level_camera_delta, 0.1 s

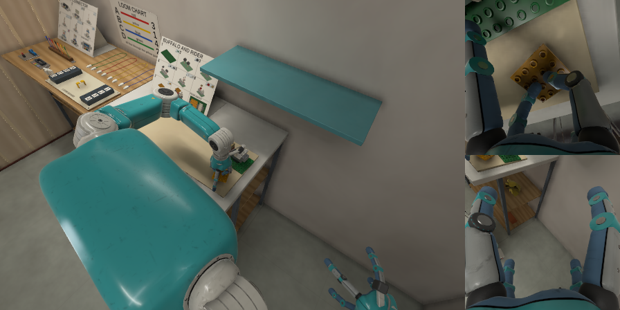R 332 598 140, -6 50 87, 89 42 -18, 126, tips 0 -73 123, 72 0 123, 0 72 123, -72 0 123. L 4 787 562, 2 100 7, 96 0 -29, 8, tips 0 10 122, 87 0 116, 0 -11 122, -85 0 117. Base. Camera 827, 5 76 64, 100 -7 0

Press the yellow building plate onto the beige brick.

R500500500 L500484500500500500492t500494497i499500501m500507497r501500500 B500500500
